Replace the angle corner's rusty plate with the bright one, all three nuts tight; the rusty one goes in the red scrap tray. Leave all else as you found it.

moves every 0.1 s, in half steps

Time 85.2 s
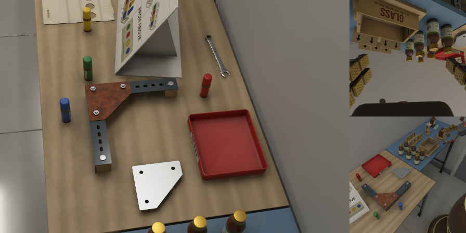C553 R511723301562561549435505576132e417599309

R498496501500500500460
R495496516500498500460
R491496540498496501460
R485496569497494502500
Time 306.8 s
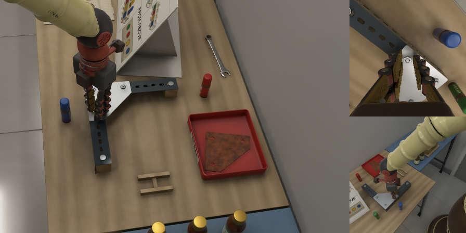C553 R480754440500600500418500557020e423609392

R498496497500398500500
R498496497500396500500
R499496498500396500500
R499496498500394500500
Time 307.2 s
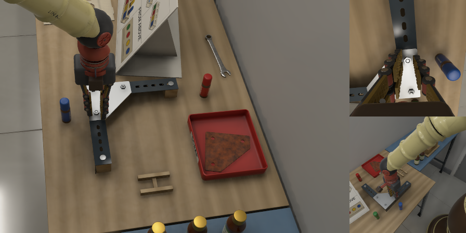C553 R480754439500600500403500475020e423609392

R497496500500394497500
R497498500500396497500
R496496498500396500500
R498496497498396501500
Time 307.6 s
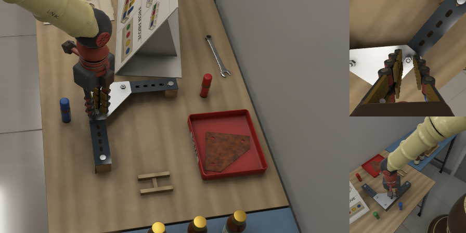C553 R480754440500600500451500413020e423609392

R499496498500396500500
R499496498500394500500
R499496498499394498500
R499496498499396498500
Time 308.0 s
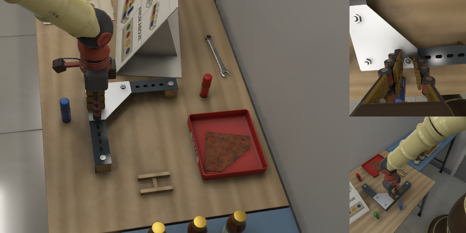C553 R481754439500600500528500404020e423609392

R497496500500396500500
R497496500500394500500
R498498497500394500500
R498498497500396500500
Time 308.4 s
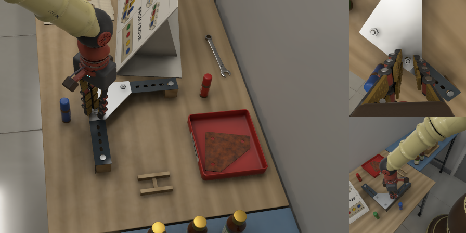C553 R480754439500600500588500453020e423609392

R499496498502396499500
R497496500500396497500
R496496498499396498500
R497496500499394498500
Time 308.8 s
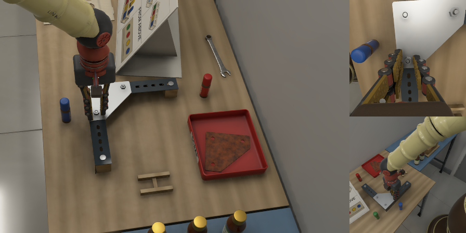C553 R480754439500600500595500530020e423609392

R499496498500394500500
R499496498500396500500
R499496498500396500500
R497496500500402500480
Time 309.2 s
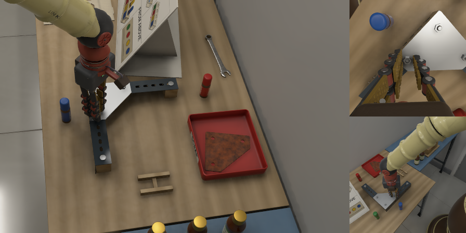C553 R480754439500600500545500589020e423609392

R496496498502434499500
R499496498502470499500
R498496497499490498500
hold
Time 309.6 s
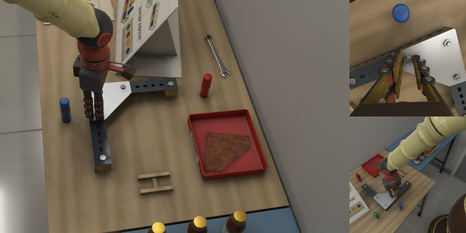C553 R480754439500600500514500599019e423609392

R497498500500500500500
hold
hold
hold
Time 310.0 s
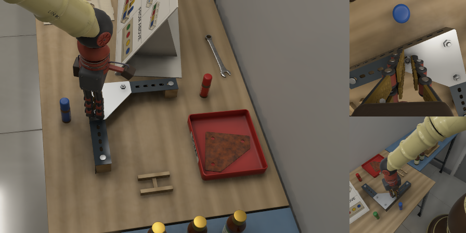C553 R480754439500600500514500599012e423609392

R499496498500544500500
R499496498500590500500
R499496498500606500500
R497496500500606500500
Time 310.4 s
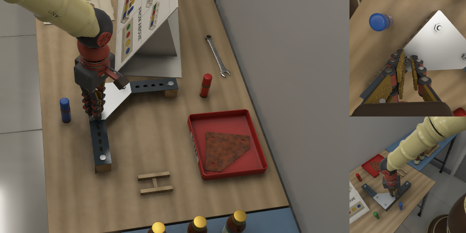C553 R480754439500600500555500584011e423609392

R497496500502606499500
R497496500503606500500
R497496500501604502500
R497496500501606502500
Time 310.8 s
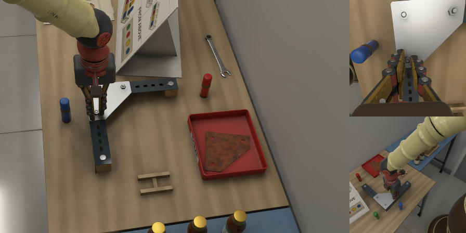C553 R480754439500600500600500509011e423609392

R497496500501606502500
R497496500501606502500
R497496500501606502500
R497496500502606499500
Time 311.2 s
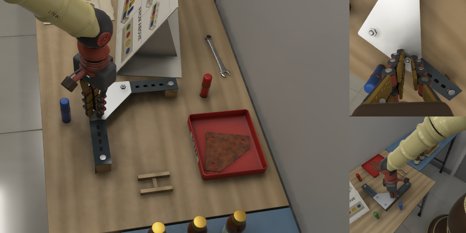C553 R480754439500600500575500434011e423609392

R497496500502606499500
R497496500503606500500
R498496501503606500500
R498496501503606500500
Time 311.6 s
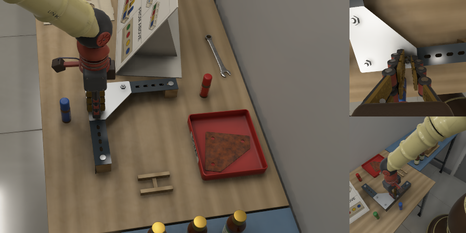C553 R480754439500600499505499400011e423609392

R498496501503606500500
R498496501503606500500
R498496501503606500500
R498496501502606499500
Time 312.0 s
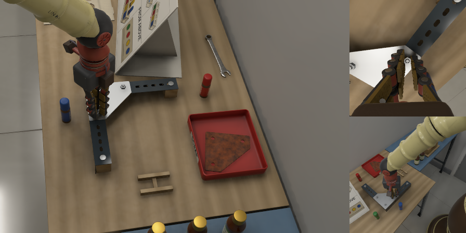C553 R480754439500600500431499427011e423609392

R500496500502606499500
R500496500503606500500
R500496500502606499500
R500496500502606499500
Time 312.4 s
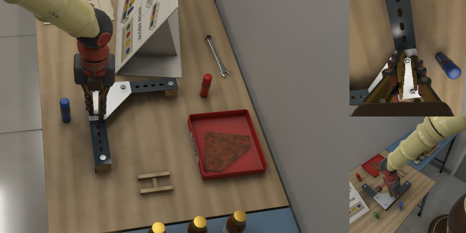C553 R480754439500600500401500489011e423609392

R500496500502606499500
R500496500502598499510
R499496498502560499509
R499496498500522500500
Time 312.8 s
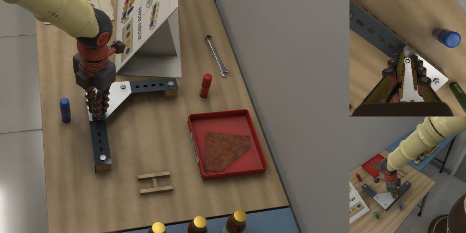C553 R480754439500600500421500561011e423609392

hold
hold
hold
R497496500502492499500
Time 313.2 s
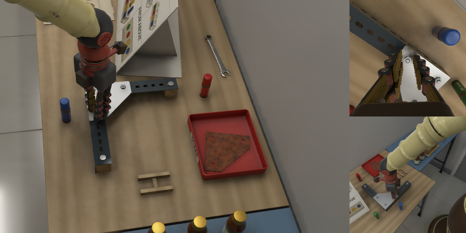C553 R480754439500600500422500562020e423609392

R497498500502454499500
R498498497500416500500
R498496497500400500500
R499496498500396500500
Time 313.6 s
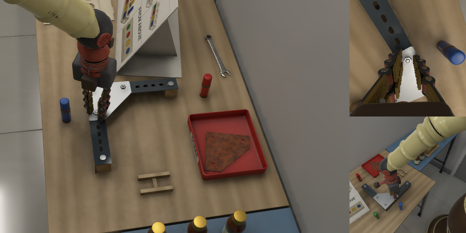C553 R480755439500600500401500515020e424609392

R499496498499394498500
R497496500499394498500
R496496498500396500500
R498496497500396500500
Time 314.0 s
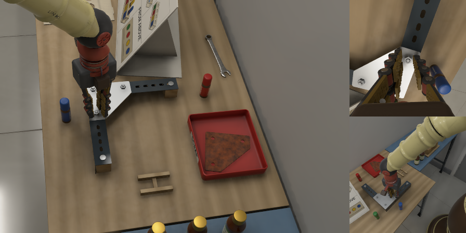C553 R480755440500600500415500447020e423609392

R499496498500396500500
R499496498500394500500
R497496500500394500500
R497496500499396498500
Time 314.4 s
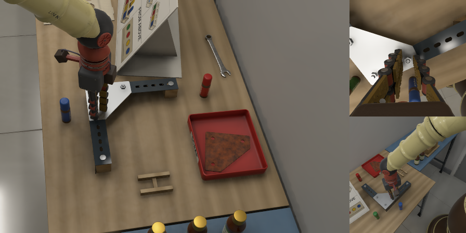C553 R480754439500600500489500401020e424609392

R499496498499396498500
R498496497500396500500
R499498498500396500500
R499498498500394500500
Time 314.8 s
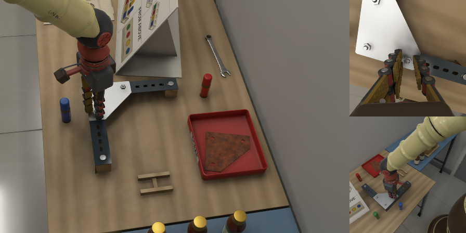C553 R480754439500600500563500422020e424610392

R497496500500394500500
R497496500502396499500
R496496498500396497500
R498496497499396498500
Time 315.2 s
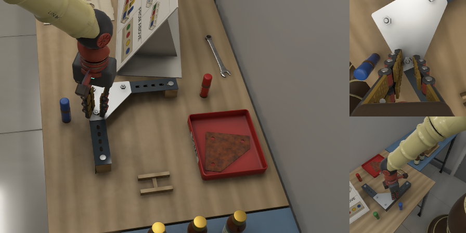C553 R480755440500600500598500481020e423609392

R499496498499394498500
R499496498500394500500
R496496498500396500500
R499496498500396500500
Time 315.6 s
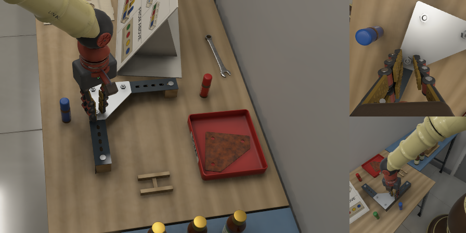C553 R480754439500600500576500565020e423609392

R499496498499396498500
R499496498499402498480
R497496500500434500500
R497496500500468500500
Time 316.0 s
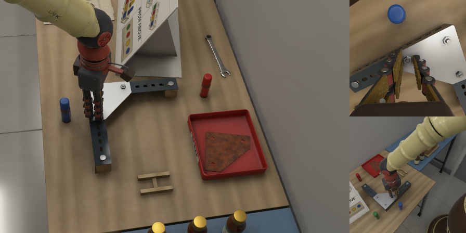C553 R480754440500600500519500598020e424610392

hold
R498498497502498499500
hold
hold
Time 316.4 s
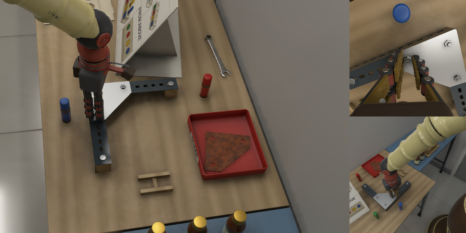C553 R480755439500600500514500599017e423609392

R497496500
hold
hold
R497496500500544500500
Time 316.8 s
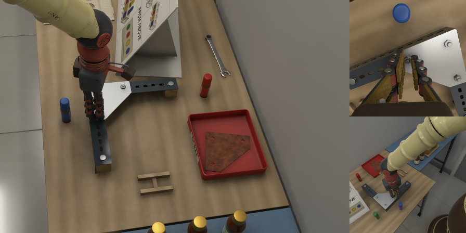C553 R480755439500600500514500599012e423609392

R499496498500590500500
R499494498501606502500
R499494498501606502500
R497494500500606500500
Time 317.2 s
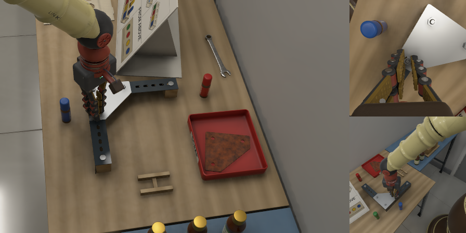C553 R480755439500600500577500564011e424610392

R497494500500606500500
R497494500500606500500
R497494500502606499500
R497494500503604500500
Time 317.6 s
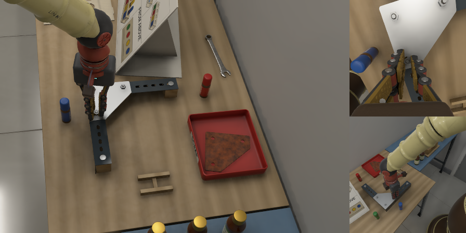C553 R480755439500600499599500488011e423610392

R497494500503604500500
R497494500501606502500
R497494500501606502500
R497494500503606500500
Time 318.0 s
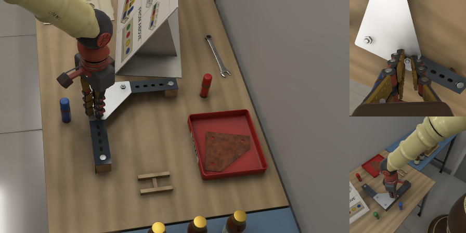C553 R480755439500600499561500421011e423610392

R497494500503606500500
R498494501501606502500
R498494501501606502500
R498494501502606499500
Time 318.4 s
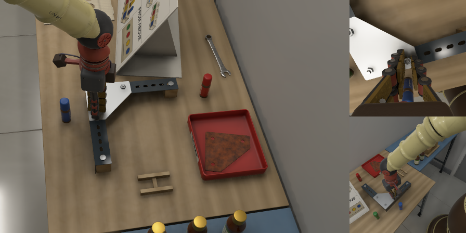C553 R480755439500600499495499400011e424610392

R498494501502606499500
R498494501502606499500
R498494501502606499500
R498494501502606499500
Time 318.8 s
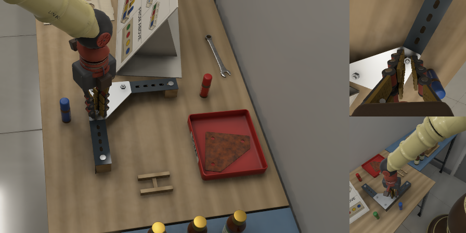C553 R480755439500600499418500442011e423610392

R500494500503606500500
R500494500503606500500
R500494500502606499500
R500494500502606499500
